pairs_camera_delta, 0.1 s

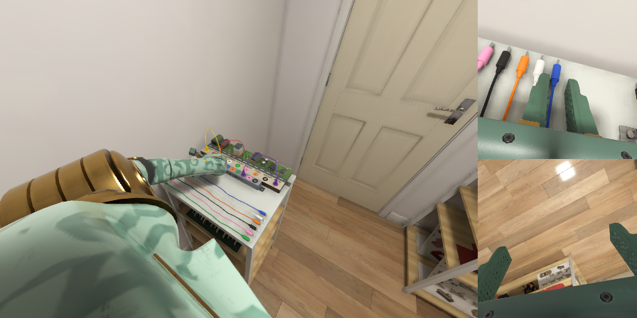R 449 301 -35, 0 74 67, -64 -51 57, 110. L -236 32 833, -72 5 70, 55 -57 61, 18. Base. Head 50 42. Camera 621, 0 -74 -67

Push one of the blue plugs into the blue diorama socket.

R: position x=+0 y=+0 z=+0 | L: position x=-2 y=+4 z=+5 rotation rx=-0.7 ry=-0.2 rz=+2.6 | base forward=+0 left=+0 turn_left=+0.0
